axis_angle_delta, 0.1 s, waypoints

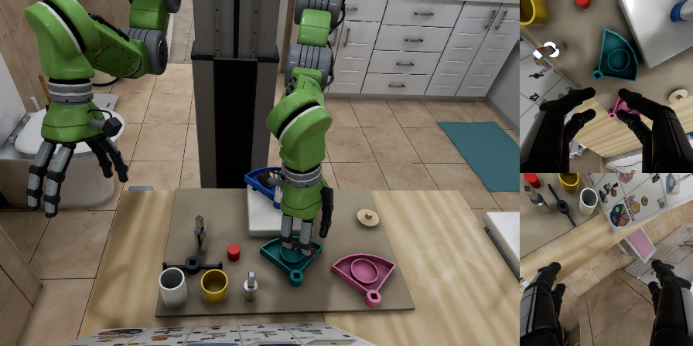R 556 -266 1052, 34 -5 -94, 82 -47 32, 126, tips 18 -74 147, 18 74 147, -18 74 147, -18 -74 147. L 595 132 959, 11 20 -97, -82 57 3, 32, tips 18 24 146, 18 -24 147, -18 -24 147, -18 24 147. Base. Camera 985 -21 1497, -72 9 -68, 6 100 7

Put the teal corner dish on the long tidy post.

right position: 0.0 0.0 0.0; rotation: 0.88 -0.24 -0.42 0.4; thumb: 0.0 0.0 0.0; index: 0.0 0.0 0.0; middle: 0.0 0.0 0.0; ring: 0.0 0.0 0.0
left position: 1.9 0.3 -3.7; rotation: 0.15 -0.15 0.98 16.5; gripper: 3.3; thumb: 0.0 0.0 0.0; index: 0.0 0.0 0.0; middle: 0.0 0.0 0.0; ring: 0.0 0.0 0.0
base: 0.1 0.0 0.0
